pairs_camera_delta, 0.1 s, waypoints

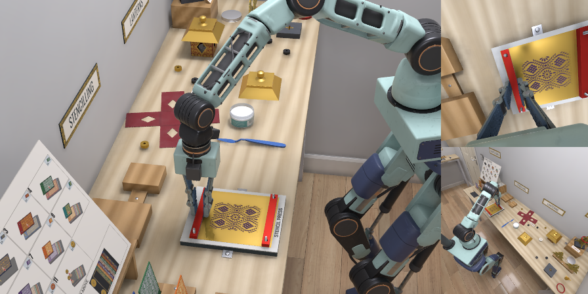R -48 144 1608, 2 78 62, 98 9 -16, 17. Base. Camera 1157, -3 -78 -63

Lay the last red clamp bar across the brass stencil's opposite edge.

position x=-1 y=+0 z=+1 rotation rx=+0.1 ry=+0.6 rz=+0.3 grip=+12 | base forward=+0 left=+0 turn_left=+0.0
